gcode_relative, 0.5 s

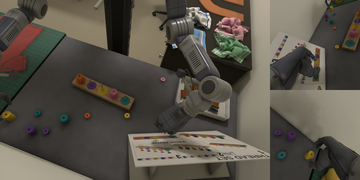R 633 -336 73, 3 0 -100, 99 -12 3, 54, tips 15 12 124, 24 81 125, 6 82 125, -10 40 66, -21 40 59. L 599 306 147, -11 2 -99, -64 76 8, 14, tips 15 -26 125, 15 -67 125, 6 -43 74, -10 -40 66, -21 -39 59. Base. Camera 819 173 740, -50 1 -87, -14 99 9

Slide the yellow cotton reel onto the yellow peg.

T1 G91 G1 X3.6 Y-3.2 Z-41.5 A0.0 B0.0 C0.0 S53.6
T2 G91 G1 X0.0 Y0.0 Z0.0 A0.0 B0.0 C0.0 S14.0
